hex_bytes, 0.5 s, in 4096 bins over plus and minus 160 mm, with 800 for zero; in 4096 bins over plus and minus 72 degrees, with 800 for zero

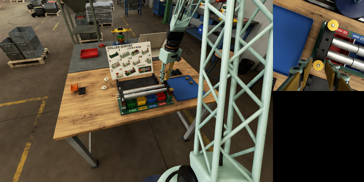R 222 589 731, 0 100 0, -89 0 -45, 39. Base. Head -15 45. Camera 738, 0 71 71, 100 0 0

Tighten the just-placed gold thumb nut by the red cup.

8008008007F97FF31AC71800800800800800
